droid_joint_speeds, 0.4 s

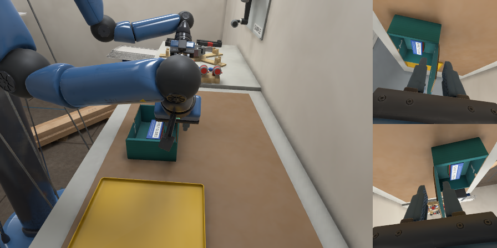R joints 14 15 89 40 -110 -92, 511 -184 195, -2 62 -78, -100 -1 2, 30. L joints 18 14 88 43 -112 -94, 500 200 195, -2 -67 -75, 100 0 -2, 30. Torso joints 790. Base. Camera 530 -688 512, 1 85 -53, 100 3 5

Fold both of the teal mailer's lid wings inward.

[-0.43, -0.04, 0.18, -0.49, 0.09, 0.29, 0.68, -0.43, -0.03, 0.19, -0.46, 0.12, 0.29, 0.68, 0.000, 0.000, 0.000, 0.000]
